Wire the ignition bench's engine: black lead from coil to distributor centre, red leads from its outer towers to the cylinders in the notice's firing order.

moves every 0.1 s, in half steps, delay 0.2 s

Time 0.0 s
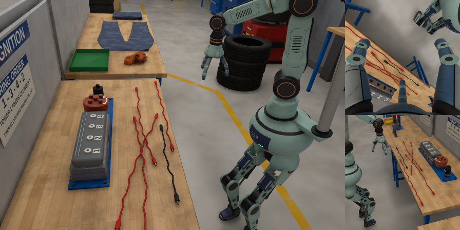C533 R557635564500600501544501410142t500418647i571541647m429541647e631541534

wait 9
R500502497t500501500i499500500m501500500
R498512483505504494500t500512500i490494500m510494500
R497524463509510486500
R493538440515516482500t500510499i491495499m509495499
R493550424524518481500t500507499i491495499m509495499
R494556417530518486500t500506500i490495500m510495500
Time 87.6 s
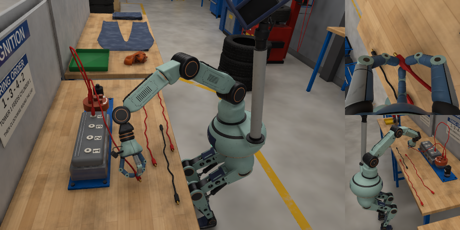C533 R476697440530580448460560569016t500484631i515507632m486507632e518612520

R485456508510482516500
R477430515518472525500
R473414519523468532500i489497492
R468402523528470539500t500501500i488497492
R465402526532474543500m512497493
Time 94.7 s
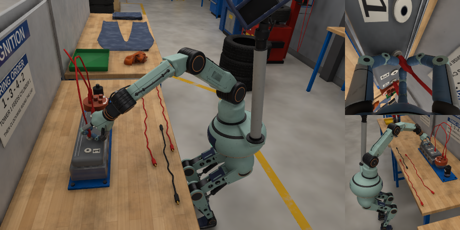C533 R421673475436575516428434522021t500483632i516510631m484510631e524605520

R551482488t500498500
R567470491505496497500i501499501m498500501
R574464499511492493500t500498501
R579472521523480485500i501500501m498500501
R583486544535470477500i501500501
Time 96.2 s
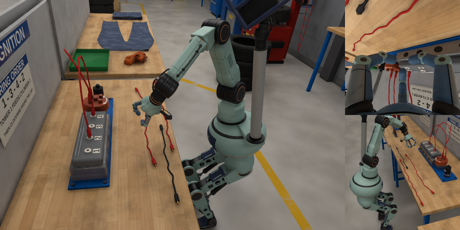C533 R474667500459584535424489436029t500477633i519511633m481511632e550577539

R549520554532458456500
R542526553530458455500
R533532554528458453500
R529538553526458454500
R524548552522462455500
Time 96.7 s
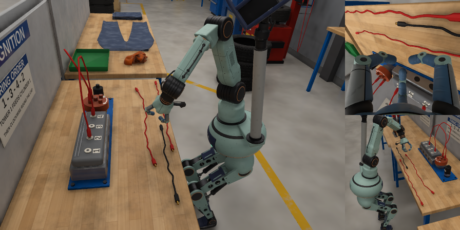C533 R492672517475583549467541415029t500477633i519511633m481511632e553575543

R519558549518468460500
R510566537512480473500
R502568525505490488500
R500560518501496496500
R498548514
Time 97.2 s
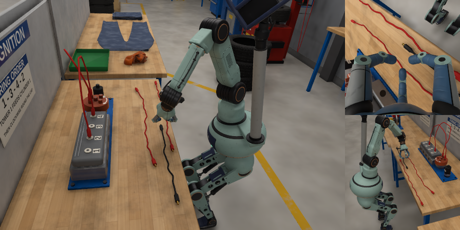C533 R498686530488580559513560421029t500477633i519511633m481511632e547578540

R499528507
R499508502
hold
hold
hold
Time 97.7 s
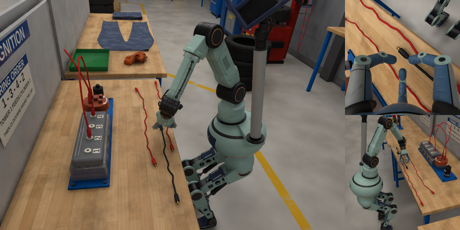C533 R498697533489580559515560422029t500477633i519511633m481511632e542581537

hold
R493514518500502500500
R488530537500504500500
R489536532
R490532518
R484522507
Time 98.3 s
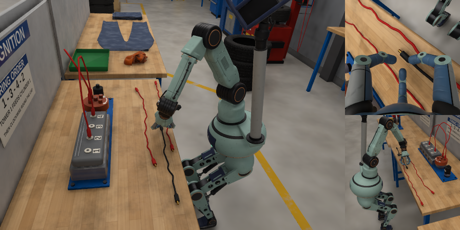C533 R496701538490580559514560421029t500477633i519511633m481511632e540583537

R474510499
R468504494
R471504494
R487508497
R502514501
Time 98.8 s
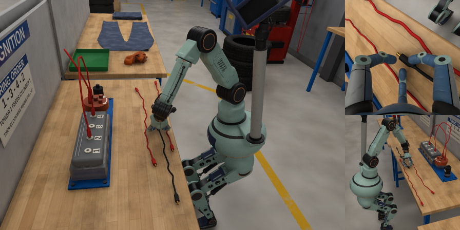C533 R490705539490580559514560421029t500477633i519511633m481511632e535586536

R504510501
hold
hold
R504510501t500505500i496498500m504497500
R507518501
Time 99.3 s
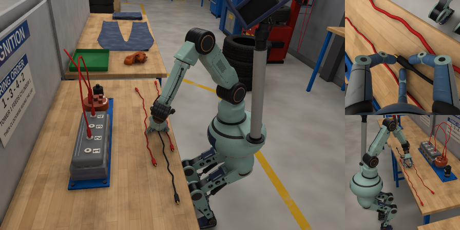C533 R489707539490580559514560421029t500477633i519511633m481511632e533588535

R507516501t500505500i496498500
Rt500499500i496498501m505500501
Ri500501501m501502501
Rt500502499i498500499m503501499
Rt500505498i496500497m505501497
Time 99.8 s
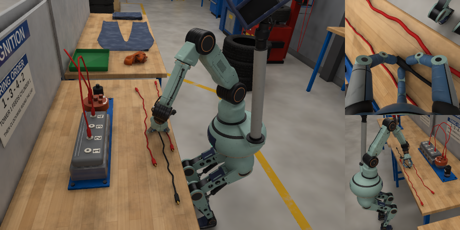C533 R490708538489580559514560421022t500478633i516507633m484506632e533588534

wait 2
Rt500504499m504501499
hold
R500508503
R500498503
R499484502
R499470502i496499498m505500498
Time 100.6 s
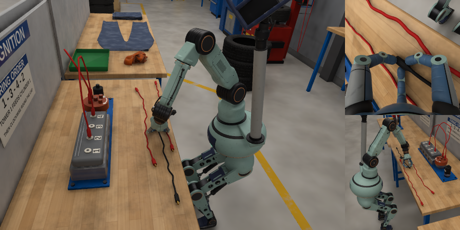C533 R490709538489580559514560421021t500478632i515506631m484505631e533588534

R500462500i495499498m506499497
R500462500i494498497m506498496
R500464500t500502500m507498496
R500476500t500502499i493498496m507497495
hold
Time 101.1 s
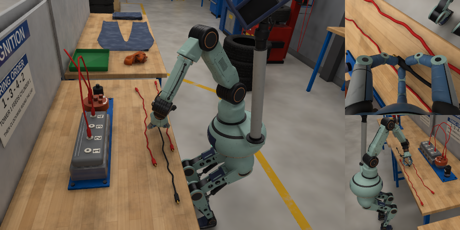C533 R490701539490580559514560421018t500481631i515507631m485507632e537584537

Rm508498495
hold
R500500500t500500501
hold
hold
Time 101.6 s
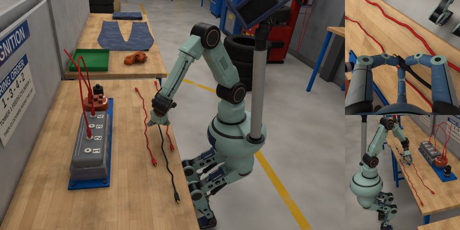C533 R490698539490580559514560421017t500483630i514507631m485506631e539583538

Ri493499496
R496496507497502497500t500502499i491498495m511497493
R491484526492508488500i490497494
R485472550484514482500t500503499m512497492
R477460574474516478500i489497494
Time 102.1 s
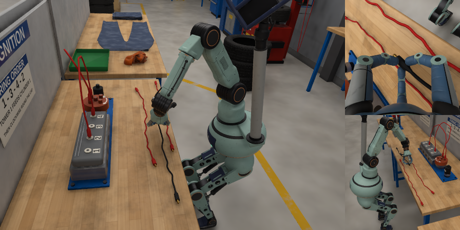C533 R490698539491580559514559421017t500483631i514507631m485506631e539583539

R473450592464518478500t500501500
R472446599459516484500
R475448599458514494500
R476448600461510504500i489498493
R476446600463508513500
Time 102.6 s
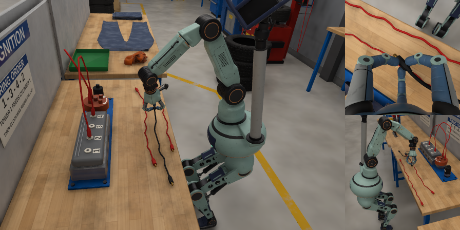C533 R485687559513593535510533406016t500484630i514507631m485506631e543577554

R476448600467506524500m512498492
R475448599470504532500
R469450594476504538500m513498491
R457454586480508543500t500500501i489498493
R438458574481512544500
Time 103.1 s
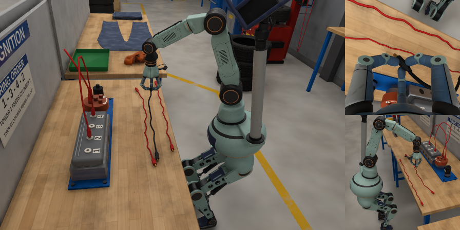C533 R479673586499600500501500400016t500484630i514507631m485506631e553572564

R420464558480516543500m512498492
R404474540476518538500i488498493
R395482522472520531500m513498492
R393490507465520526500m513498491
R392494501464518525500i489499494
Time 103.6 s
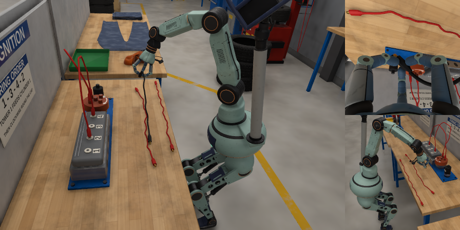C533 R459662603461590483493479403017t500483630i514507631m485507631e551573571

R392496498464518525500i488499493
R393496494464518522500t500500501
R396498491462516518500
R402502483461512509500
R414508472460506495500
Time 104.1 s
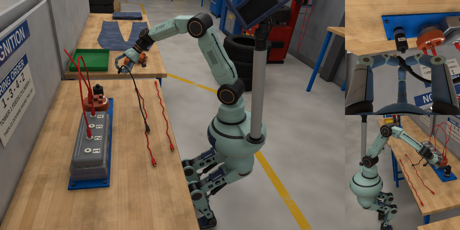C533 R429658605438571466485447417017t500483631i514507631m485507631e535583582

R428512461465502479500
R441516456471502463500
R452516455478504458500
R464514462487506463500i488500493
R476510472495506472500
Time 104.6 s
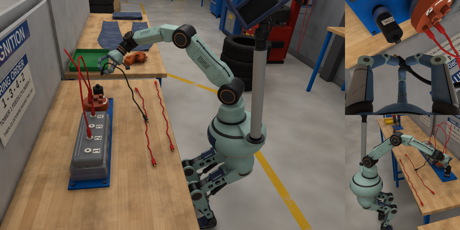C533 R407659598443564449471426439017t500483631i514507631m485507631e518602590

R487504487497504485500
Rt500499501
R500500500
Rm513497491
hold
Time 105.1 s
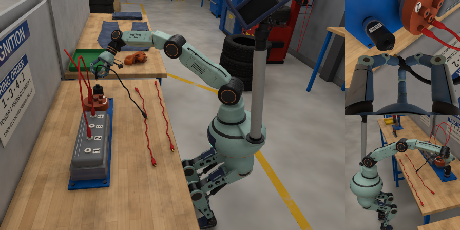C533 R402662592455572447453431445017t500483631i514507631m485508631e509614591

hold
hold
hold
hold
hold
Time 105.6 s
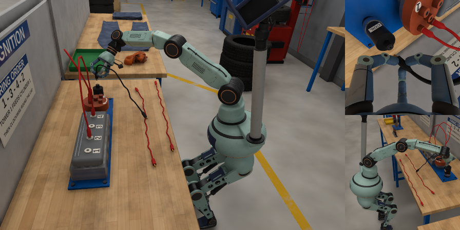C533 R402662592455572447453430445018t500482632i514507631m485508631e509614591

R504510501495500493500
R508520499489500488500
R507522501486500488500
R506518499489500491500
R503512500494500495500
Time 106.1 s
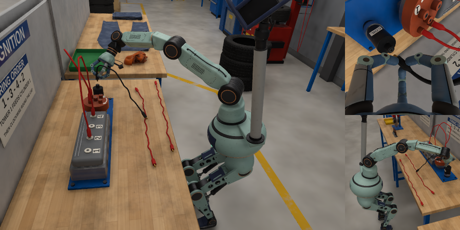C533 R403664592458572444450430448018t500482632i514507631m485508631e508616592

R501504498497500497500
hold
hold
R493508499
R488514498m513496490
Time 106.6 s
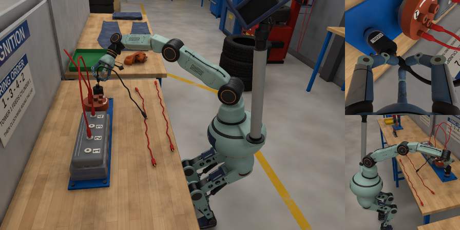C533 R403666591461570440447430452018t500482632i514507631m485508631e507620594

R491510498
hold
R500500500t500505496i491496495m509496495
hold
hold
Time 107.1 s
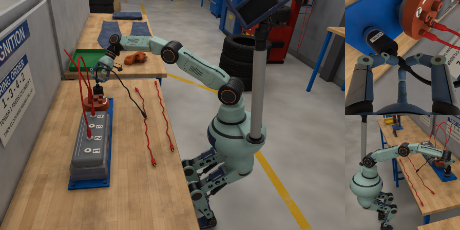C533 R402668591461570441447430452018t500482632i514507631m485508631e506623594

Rt500502499m510496494
Rt500501500i490497494
Rt500500501
Ri489498494
hold
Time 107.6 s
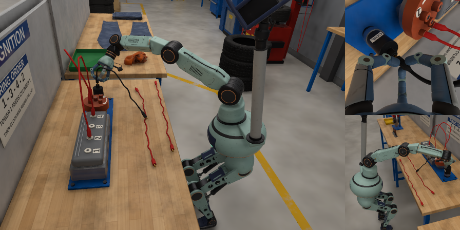C533 R402668591461570441447430452015t500485629i515506631m486507631e506623594

hold
Rm511497493
hold
R500504500t500500502
R502508501i488499493
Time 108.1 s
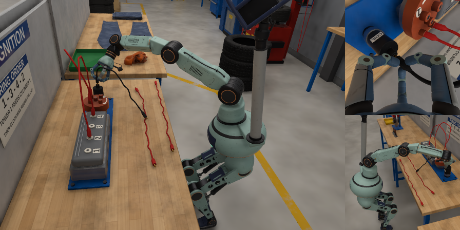C533 R402668591461570441447430452015t500485629i515506631m486507631e506623594

R503512500t500499502
R501516498
R498518499
R498520499i488499494
R498518499
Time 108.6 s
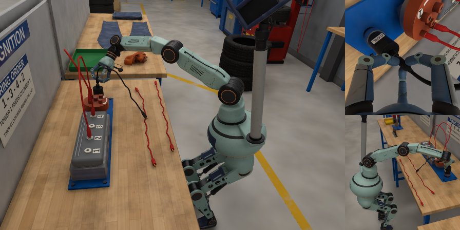C533 R402669591460570441447430452017t500484631i515507631m486508631e506622594

R498512499t500501500
Ri488499494
hold
Rm509493493
Rm510493493
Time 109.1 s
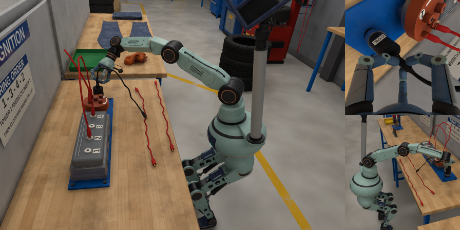C533 R402671591460570441448430452017t500484631i515507630m486509631e506622594

hold
Ri487499493m510493493
hold
hold
Ri488499494
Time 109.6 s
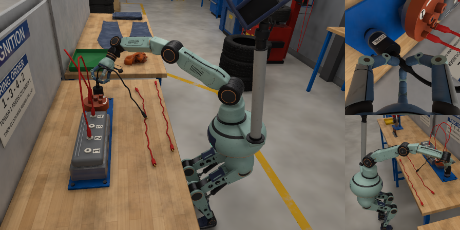C533 R402671591461570441447430452017t500484631i515507630m486509631e506622594

hold
Rt500500501i491498496m508495495
R500506500t500500501i497500498m503498498
R500504500t500499500i501500500m499501500
R498500499t500497500i503501500m498502500
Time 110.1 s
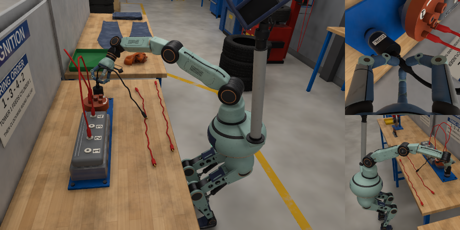C533 R402671591460570441447430452017t500484631i514508630m485508631e506622594

R498496499t500496499i503502500m497502500
R497486500505496504500t500497500
R497480500509490508500m499500500
R497474500511486512500
R497476500511484512500t500499500
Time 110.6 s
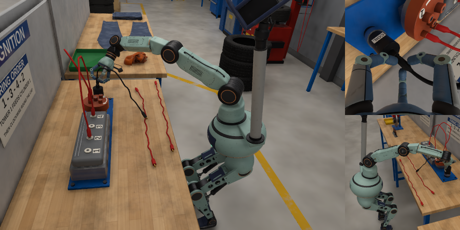C533 R402669591461571441450430449025t500480631i518510630m482511631e506622594

R497484500506490508500t500498501i501501501m499501501
Ri501501502
R500500500t500498501
Rm499501501
hold
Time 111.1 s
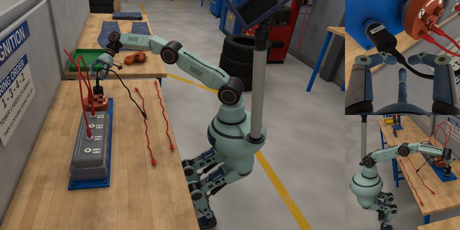C533 R401665591461572442459430441027t500478632i519511632m481511632e505623594

hold
hold
hold
hold
hold
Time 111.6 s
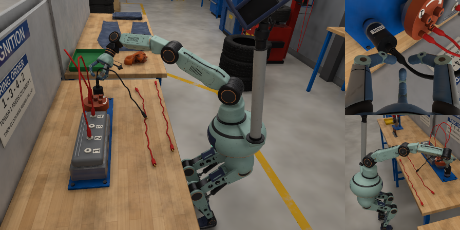C533 R401665591461572442459430441029t500477632i519511632m481511632e505623594

hold
R501500498t500503500i498499500m501499500
Rt500505500i496498500m504497500
R501500498502500501500
Rt500504500i496498500m504498500
Rt500498500i496498500m504498500
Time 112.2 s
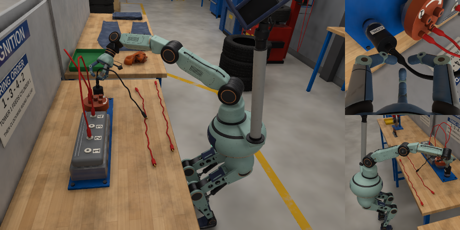C533 R402665591461572442459430441025t500480632i518510632m482511632e506623594

Ri496498500m504498500
Ri496498500m504498500
R500500500i501500500m504498500
Rm504497500
Ri502501500m504497500
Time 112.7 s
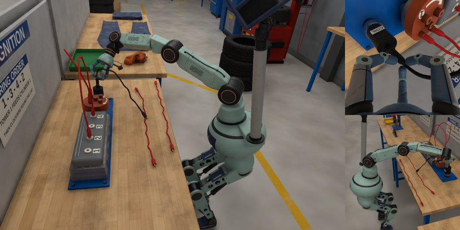C533 R402665591461572443459431441017t500480632i513507632m488507632e506621593

R500500500m504497500
Rm504498500
Rt500503499i497499498m502499498
Rt500506498i492496496m506497495
Rt500509496i488494492m510494491
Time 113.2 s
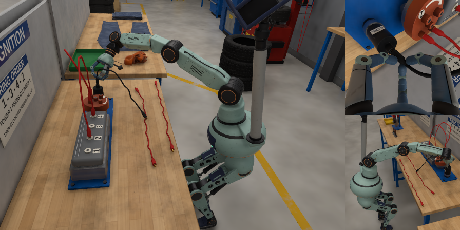C533 R402665591461572443459431441015t500480632i515508633m492504633e506621593

Ri488494492m511494491
Ri490495494m510495493
Rt500505498
Rt500501500i494498496m504498495
Rt500494503i502503499m495505499
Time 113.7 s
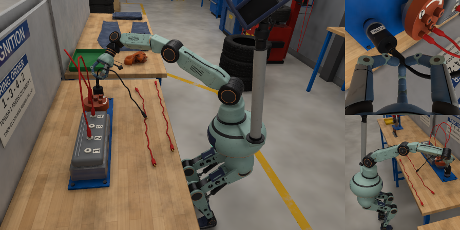C533 R402665591460572443459431440011t500484630i514507632m492504633e506621593

Rt500490504i506505500m489508500
Rt500490505i507505501m488508501
Rt500495502i505504501m492505501
Ri502502501
hold
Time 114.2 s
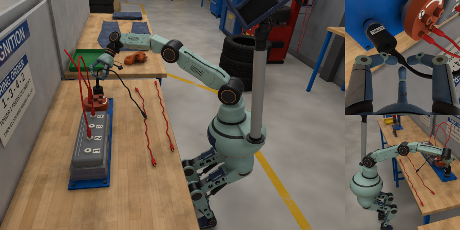C533 R402665591461572443459431441025t500478632i518510632m484509632e506621593

hold
hold
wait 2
Rt500506500i495497500m504497500
R501500498
Rt500506500i495497500m504497500
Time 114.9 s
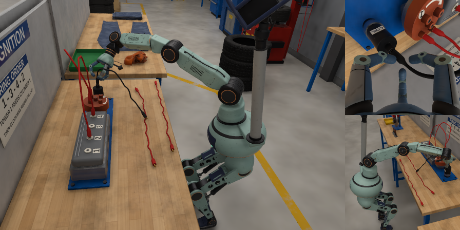C533 R402665591461572443459431441030t500477633i520512633m480511633e506621593

Rt500499500i495497500m505498500
Ri495497500m505498500
Ri497498500m505498500
Ri500500499m505497500
Rm504497500
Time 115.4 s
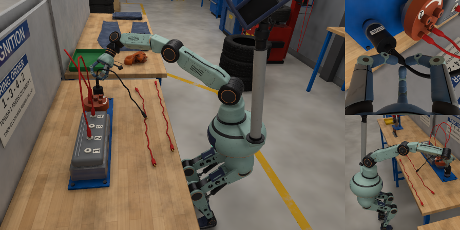C533 R402665591461572443459431441017t500481633i513507633m487508633e506621593

Rm505497500
Rm502498500
Rt500504498i495497497m504498496
Rt500508496i490495494m508496493
Rt500509495i487494492m511494491
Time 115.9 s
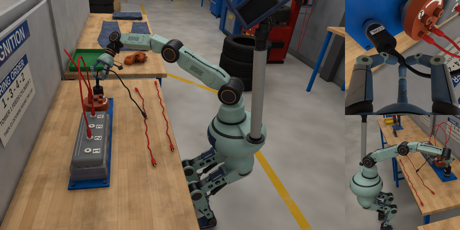C533 R402665591461572443459431441015t500480633i514507633m492505634e506621593

hold
Rt500509495i487493490m513493489
R496504502t500510495i484492488m516491486
R495510503i484492488
R496516505t500504500m517492487
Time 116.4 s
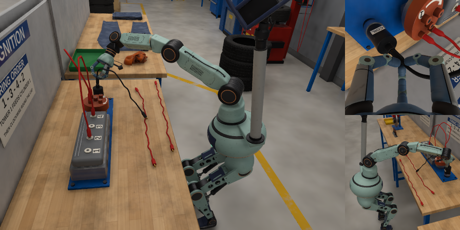C533 R402665591460572443460431440006t500489627i512505632m491503632e506621593

R497522503i484492488
R499526502m517492486
R499530502t500503500i483491488
R499536502
R499540502
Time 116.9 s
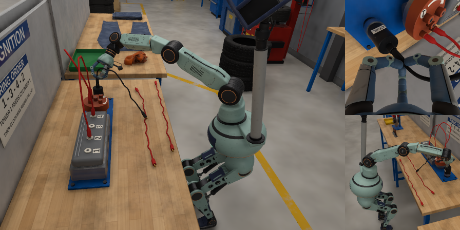C533 R401666592460571443460430441005t500492626i512506632m491505633e506623594

R497540500
R499542502t500501500m519489485
hold
Ri483488487
Rt500499502
